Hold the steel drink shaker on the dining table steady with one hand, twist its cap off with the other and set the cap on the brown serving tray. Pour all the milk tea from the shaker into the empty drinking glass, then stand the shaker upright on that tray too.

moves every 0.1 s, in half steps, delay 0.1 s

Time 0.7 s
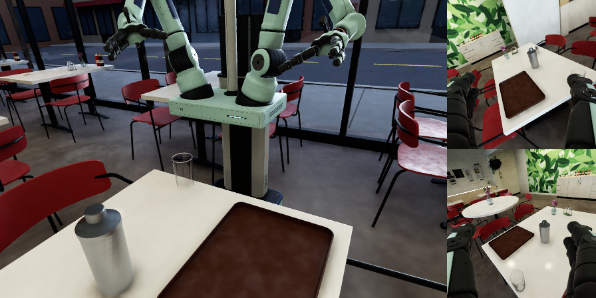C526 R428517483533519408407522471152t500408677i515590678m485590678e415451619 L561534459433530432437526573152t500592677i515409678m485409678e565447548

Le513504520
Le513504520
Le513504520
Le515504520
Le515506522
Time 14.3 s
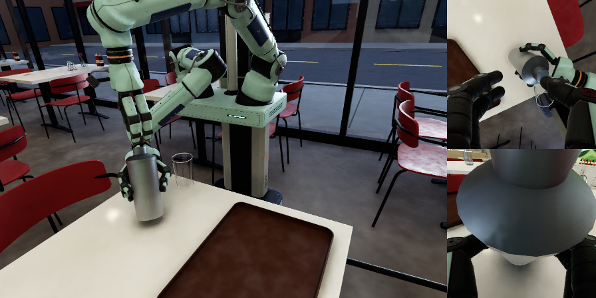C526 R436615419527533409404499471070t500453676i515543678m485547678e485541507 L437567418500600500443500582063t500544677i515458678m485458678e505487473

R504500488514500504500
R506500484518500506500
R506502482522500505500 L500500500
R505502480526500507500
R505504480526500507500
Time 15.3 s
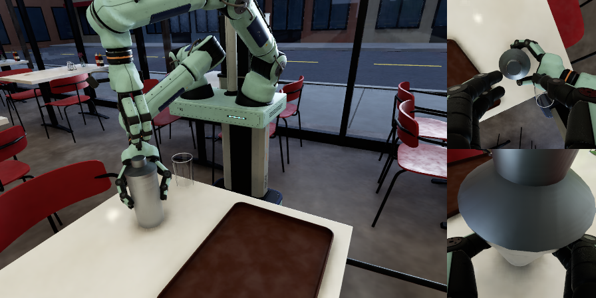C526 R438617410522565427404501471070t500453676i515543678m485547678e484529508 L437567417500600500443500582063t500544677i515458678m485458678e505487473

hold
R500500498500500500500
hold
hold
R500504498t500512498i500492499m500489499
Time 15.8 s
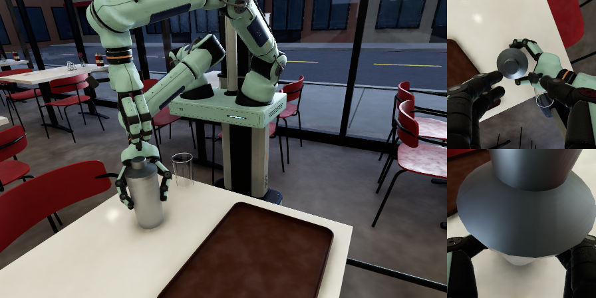C526 R438617410522566428404500471070t500453676i515543678m485547678e484528508 L437567417500600500443500582063t500544677i515458678m485458678e505487473

Rt500499500i500499500m500499500
R500504500i500501500m500501500
hold
Rt500501500i500501500m500501500
Rt500499500i500501500m500501500
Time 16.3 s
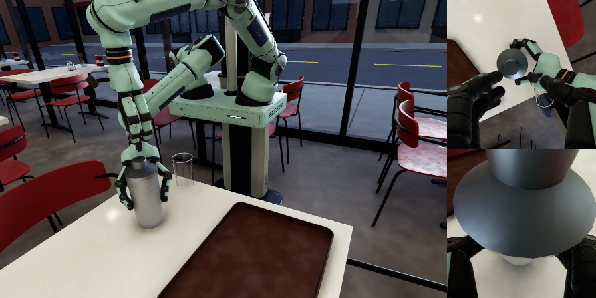C526 R438618410522566428404500471074t500450676i515544678m485548678e484529508 L437567417500600500443500582063t500544677i515458678m485458678e505487473

Rt500496500i500506500m500505500
Rt500491500i500512500m500509500
R500500502496500500500t500490500i500513500m500510500 L500500498
R500500502492500498500t500494500m500506500 L502500494
R500502504486500494500 L504500490
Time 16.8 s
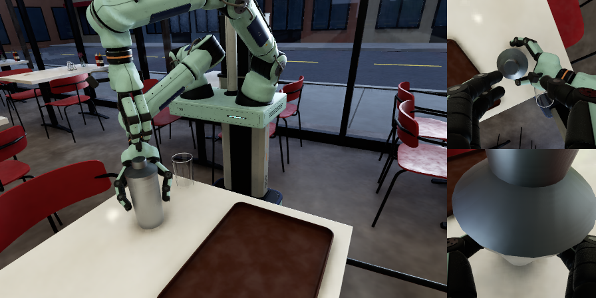C526 R438618410522564426404500471095t500440676i515557678m485558678e484529508 L437567417500600500443500582063t500544677i515458678m485458678e505488473

R498504506478500493500 L504500484
R498504508474500493500 L503500480
R498502508470498491500 L505500478
R498504508472498491500 L505500480
R496504506474500493500e496546494 L506500484
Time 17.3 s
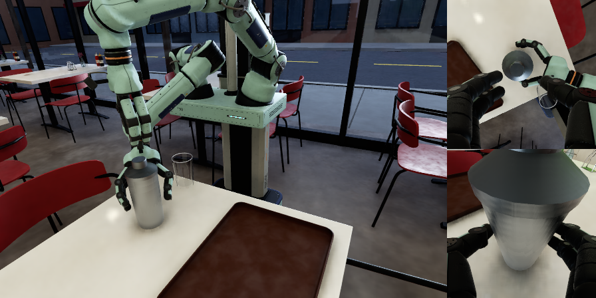C526 R438618412526546415404500471095t500440676i515558678m485558678e483536507 L438567412500600500443500582063t500544677i515458678m485458678e504491471

R498502504480500495500 L504500490
R498502504488500496500 L502500494
R500500502494500496500 L500500496
R500500500
hold
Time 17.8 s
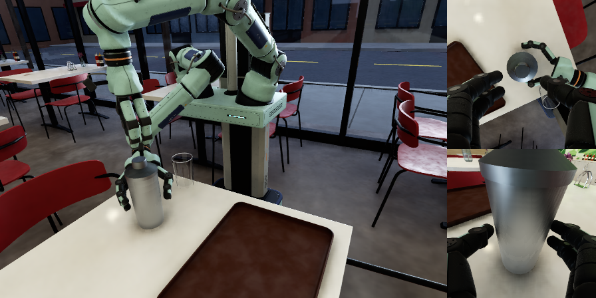C526 R438618412527534410404500471095t500440676i515558678m485558678e483542506 L438567410500600500443500582063t500544677i515458678m485458678e503492470

hold
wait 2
L500498502
hold
L500500502
hold
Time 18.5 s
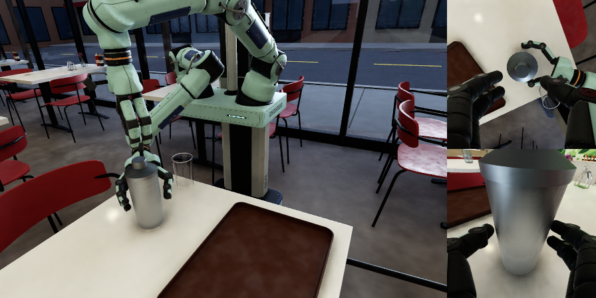C526 R438618412528534410404500471095t500440676i515558678m485558678e483542506 L438567410500600500443500582063t500544677i515458678m485458678e504491470

hold
hold
Re482478494
Re466454491
Re456448489
Re454448491
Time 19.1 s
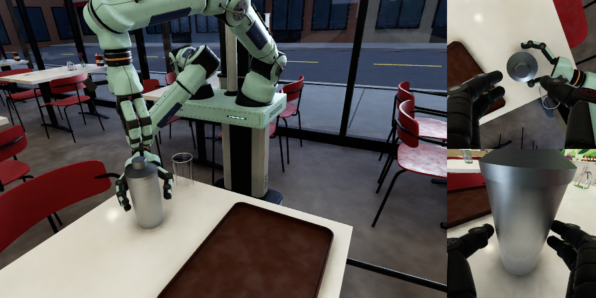C526 R438618412527534410404500471095t500440676i515558678m485558678e477535505 L438567410500600500443500582063t500544677i515458678m485458678e504492470

Re448452491
Re446454493
Re446458495
Re444460498
Re444462500
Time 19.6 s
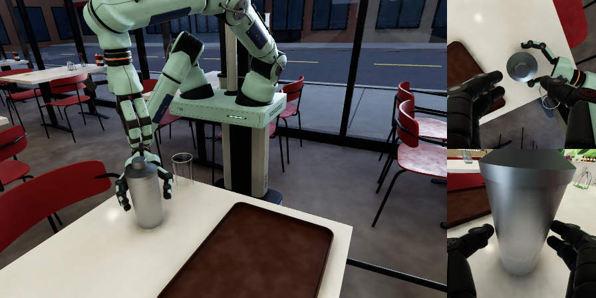C526 R438618412527534410404500471095t500440676i515558678m485558678e463523503 L438567410500600500443500582063t500544677i515458678m485458678e504492470

Re440468500
Re438470502
Re436472504
Re448480503
hold
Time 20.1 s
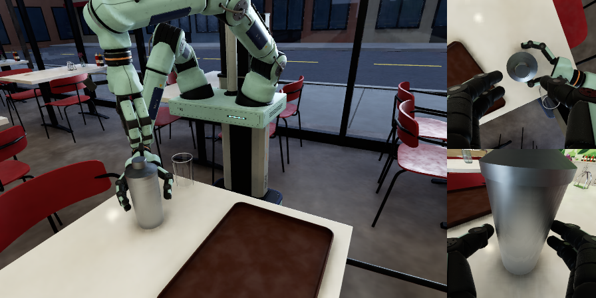C526 R438618412527534410404500471095t500440676i515558678m485558678e448516504 L438567410500600500443500582063t500544677i515458678m485458678e504492470

hold
hold
hold
Rt500502500i500499500m500499500 Li500501500m500501500
R498498502t500505500i500496500m500496500 L500510500t500496500i500504500m500504500
R498496502t500506500i500494500m500495500 L500524502t500495500i500505500m500505500
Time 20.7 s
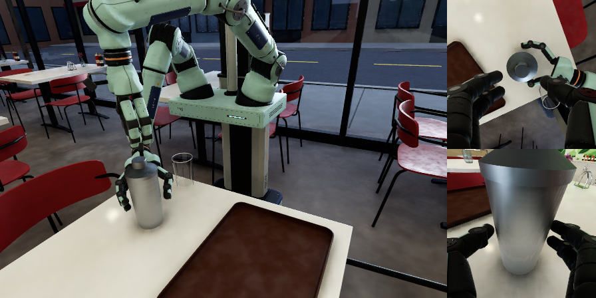C526 R438618412528534410404500471090t500443676i515556678m485556678e447516504 L439568410500600500443500582059t500542677i515460678m485460678e504492470

Ri500494500m500495500 L498546502t500495500i500505500m500505500
Rt500504500i500494500m500495500 L498562502t500495500i500506500m500506500
R500502500t500505500i500495500m500495500 L500566500t500495500i500506500m500506500
Ri500495500m500495500 L500558500t500495500i500506500m500506500
R500502500t500505500i500495500m500495500 L500540500t500495500i500506500m500506500
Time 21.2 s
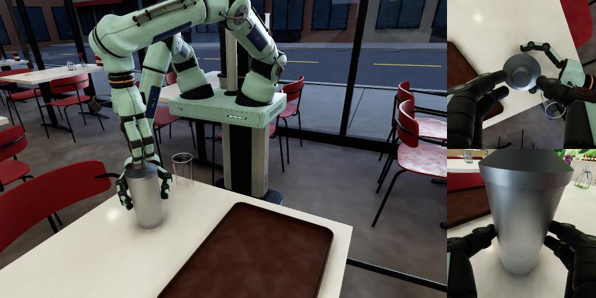C526 R438618412528534410404500471078t500449676i515549678m485549678e447515504 L438583411500600501443500582043t500534677i515469678m485469678e504496468

Rt500499500i500500501m500495500 L500522502t500495500i500506500m500506500
Rm500495500 L500510502t500495500i500506500m500506500
Rt500505500i500496500m500497500 Lt500495500i500506500m500506500
Rt500515498i500489498m500491499 Lt500499500i500506500m500506500
Rt500524496i500482497m500485498 Lt500501500i500501500m500506500
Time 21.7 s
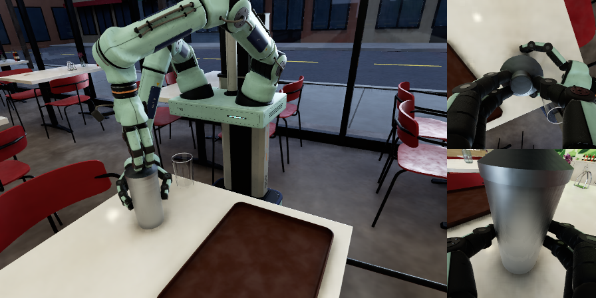C526 R437618412528534410404500471075t500450676i515548678m485547678e447516504 L438585411500600500443500582032t500530677i515475679m485476679e504496467

Rt500526495i500481497m500482497 Lt500495499i500504499m500503499
Rt500526495i500480497m500480497 Lt500485495i500510496m500509496
Ri500479497 Lt500480493i500513495m500511495
Lt500482494m500512496
Li500513496
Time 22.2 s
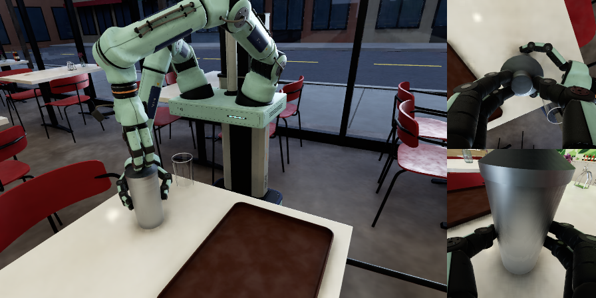C526 R438618412528534410404500471073t500451676i515548678m485546678e447516504 L438585411500600500443500582029t500529676i515476678m485477678e504496467

hold
Lt500482494i500514496m500513496
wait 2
L500500500500496500500i500514495
L500500500500492500500
L500500500500486502500
L500500500500478502500t500480493i500515495m500515495
L500500500502470500500t500477492i500517494m500516494
